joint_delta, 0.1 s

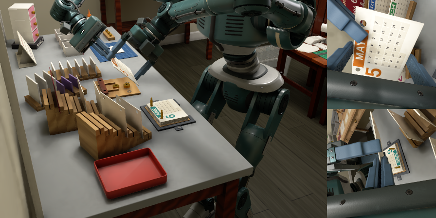R joints 108 55 -113 91 -25 72 -26, 451 -167 1025, -22 78 -58, 61 -36 -71, 3. L joints 115 4 -108 110 -121 59 1, 437 -123 998, 61 -36 -71, -61 36 -70, 99. Torso joints 355. Base. Camera 1125 682 1464, -63 -59 -51, -68 73 0

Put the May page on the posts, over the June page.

R500500500500500500500514 L500500500500500500500494 B500500500
